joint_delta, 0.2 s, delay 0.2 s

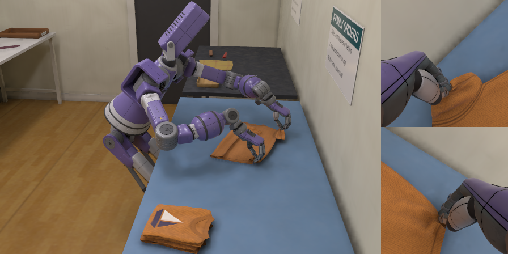R joints 85 47 -55 105 35 -71 50, 612 -198 830, 11 0 -99, 99 0 11, 0, tips 17 48 121, 21 57 126, 5 52 124, -13 49 122. L joints 99 28 -66 86 35 -74 52, 672 100 850, 8 1 -100, -100 0 -8, 0, tips 14 -47 121, 21 -53 125, 4 -55 125, -12 -50 122. Torso joints 334. Base. Camera 913 -1797 1720, -33 85 -42, 93 36 0

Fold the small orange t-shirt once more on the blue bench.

R480526508560466498533500t503530481i499474488m500490494r500500500 L491549507633473447555500t507469481i498521490m501512494r500500500 B500500500
